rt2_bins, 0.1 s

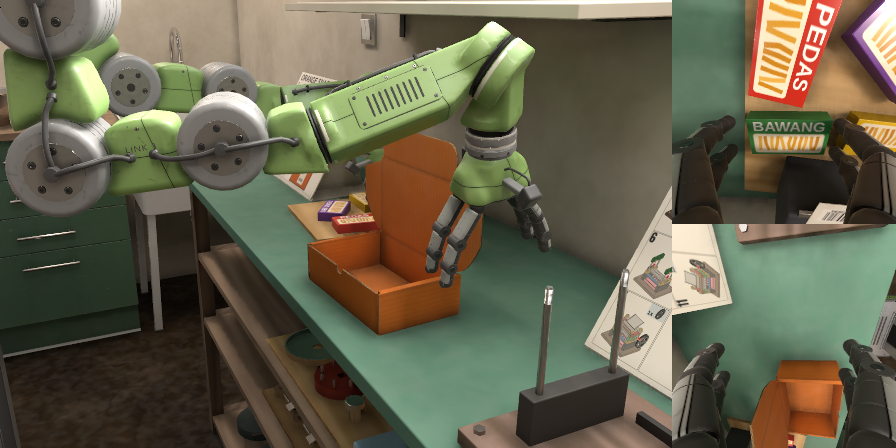R 563 -301 151, 17 16 -97, -99 4 -16, 126, tips 18 -74 147, 18 74 146, -18 74 147, -18 -74 146. L 712 233 38, 21 1 -98, -5 100 0, 110, tips 19 63 147, 18 -62 147, -18 -63 147, -18 63 147. Base. Camera 62 -959 470, 38 87 -32, 92 -40 -1

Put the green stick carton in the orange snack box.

0 128 128 128 128 128 128 0 128 128 128 128 128 128 128 128 128 128 128 128 129 128 125 128 128 128 33 128 128 128 128 128 128 128 128 128 128 128 128 128 128 128
